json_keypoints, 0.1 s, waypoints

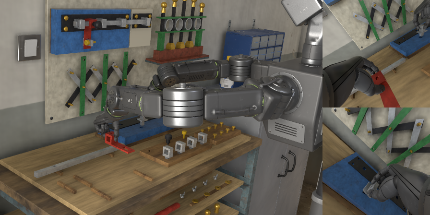R 644 85 112, 0 0 -100, 100 0 0, 15, tips 13 24 104, 20 49 105, 5 53 105, -8 35 48, -18 35 43. L 522 371 126, 1 -26 -97, -100 0 -2, 25, tips 12 -18 105, 20 -56 105, 5 -56 105, -9 -36 47, -18 -35 43. Base. Camera -391 1265 636, 60 -74 -30, -76 -64 9
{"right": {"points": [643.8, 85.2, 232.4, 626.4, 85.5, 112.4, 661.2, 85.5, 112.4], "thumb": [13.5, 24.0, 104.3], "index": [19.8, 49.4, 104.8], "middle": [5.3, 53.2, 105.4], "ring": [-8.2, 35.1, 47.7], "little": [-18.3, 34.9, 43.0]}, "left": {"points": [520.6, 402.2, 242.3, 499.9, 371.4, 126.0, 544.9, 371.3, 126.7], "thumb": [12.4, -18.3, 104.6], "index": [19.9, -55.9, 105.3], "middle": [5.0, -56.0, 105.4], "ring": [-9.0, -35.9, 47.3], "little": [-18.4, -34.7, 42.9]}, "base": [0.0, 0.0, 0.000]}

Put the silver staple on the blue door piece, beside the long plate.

{"right": {"points": [645.8, 83.5, 228.5, 636.7, 83.0, 108.4, 656.8, 82.9, 108.6], "thumb": [13.3, 31.7, 102.0], "index": [18.7, 47.3, 103.3], "middle": [5.1, 45.8, 102.4], "ring": [-8.2, 35.6, 47.2], "little": [-17.7, 34.1, 43.5]}, "left": {"points": [520.2, 402.5, 243.2, 506.7, 371.6, 127.0, 537.5, 371.7, 127.5], "thumb": [14.7, -37.4, 99.6], "index": [18.1, -47.0, 102.5], "middle": [4.9, -47.9, 102.6], "ring": [-9.1, -36.2, 47.2], "little": [-17.7, -33.4, 44.1]}, "base": [0.0, -0.1, 0.000]}
